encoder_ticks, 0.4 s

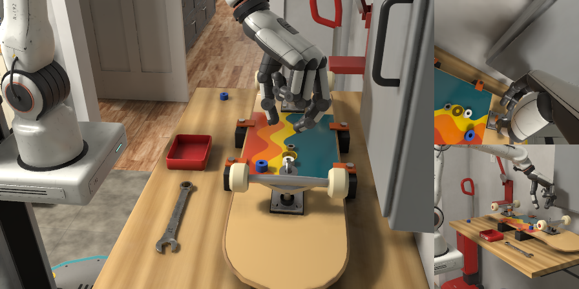R joints 9 4 103 -33 47 5, 637 -136 189, -8 -17 -98, 95 -30 -2, 32, tips 22 39 177, 34 93 178, 9 92 178, -14 57 94, -30 55 85. Torso joints 492. Base. Camera 647 -903 573, -16 85 -50, 99 16 -4
2151,2093,3216,1673,2582,2099,32,22,39,177,34,93,178,9,92,178,-14,57,94,-30,55,85,492,0,0,2048

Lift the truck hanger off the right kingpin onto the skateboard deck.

2172,2149,3134,1627,2718,2246,28,22,42,177,34,91,178,9,92,178,-14,57,93,-30,55,85,492,0,0,2048
